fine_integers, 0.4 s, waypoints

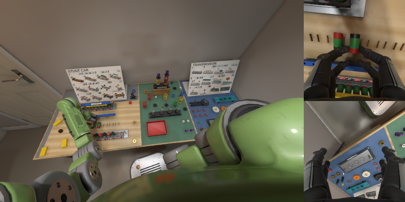R 112 -565 178, 0 0 -100, 68 73 0, 126, tips 18 -74 147, 18 74 147, -18 74 147, -18 -74 147. L 517 335 42, 0 -6 -100, 12 99 -6, 19, tips 19 16 146, 18 -19 147, -18 -13 145, -18 15 145. Base. Camera 100 -21 788, 52 -16 -84, -29 -96 0
11197,-56525,17814,11528,29222,-21,12610,1844,-7384,14667,1842,7365,14673,-1842,7365,14673,-1842,-7366,14673,51739,33485,4200,1839,31334,-878,1905,1862,1648,14624,1842,-1857,14670,-1842,-1334,14482,-1842,1474,14543,0,0,0

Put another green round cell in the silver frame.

11201,-56530,17809,11528,29219,-8,12610,1844,-7381,14668,1842,7362,14674,-1842,7362,14674,-1842,-7362,14674,50848,33629,5226,1845,31357,-893,374,1862,1289,14509,1842,-1156,14472,-1842,-1234,14482,-1842,1373,14443,-8,21,0
